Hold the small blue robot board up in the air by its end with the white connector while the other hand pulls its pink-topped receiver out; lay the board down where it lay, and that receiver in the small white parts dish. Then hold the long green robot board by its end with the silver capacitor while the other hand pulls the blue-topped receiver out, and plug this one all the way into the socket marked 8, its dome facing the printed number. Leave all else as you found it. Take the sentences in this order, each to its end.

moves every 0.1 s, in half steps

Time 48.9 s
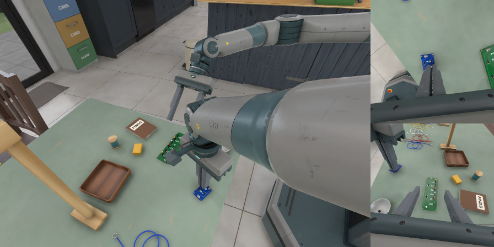C545 R490613364462566435414500551066e594568442 L509630317500600500432500573004e542513256

L503508500
hold
L503504500
hold
L503498500
hold
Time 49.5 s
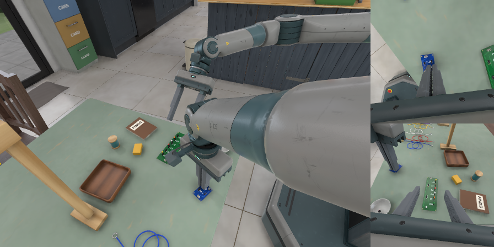C545 R490613364462566435414500551066e594568442 L509631317500600500432500573004e542513257

hold
hold
hold
hold
L503498500500500500513
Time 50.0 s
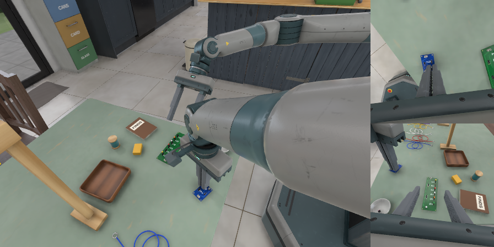C545 R489613364462566435414500551066e594568442 L509631317500600500432500573006e542513257

hold
hold
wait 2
L503490500
L503482500
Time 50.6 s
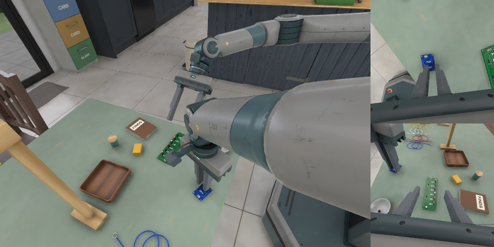C545 R489613364462566435414500551066e594568442 L509630317501600500432500573017e542513257

L503470500500500503500
L503458500500500503540
L503438500498500501540
L501418502500500500526
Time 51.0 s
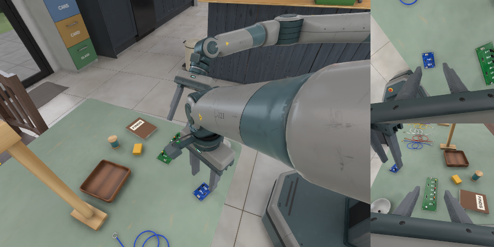C545 R489613364462566435414500551066e594568442 L509622317500600500432500573060e545510255

L503408500
L503412500
L503438500
L503468500
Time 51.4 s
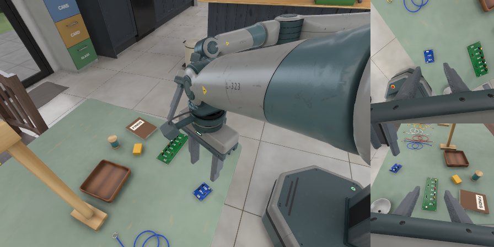C545 R490613364462566435414500551066e594568442 L509609318499600500432499573060e550505252

hold
hold
hold
hold
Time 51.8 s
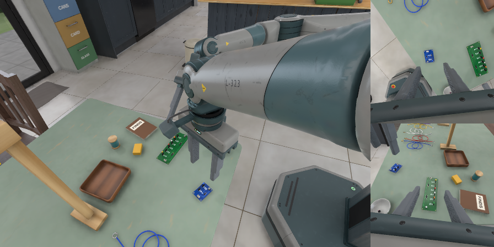C545 R489613364462566435414500551066e594568442 L509609317500600500432500573060e550504252

hold
hold
hold
hold
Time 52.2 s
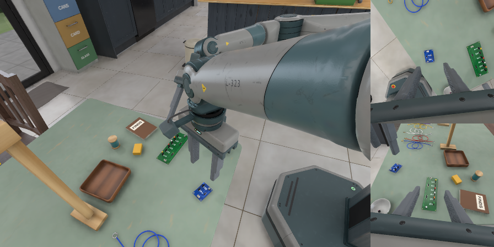C545 R489613364462566435414500551066e594568442 L509609317500600500432500573060e550504252

done
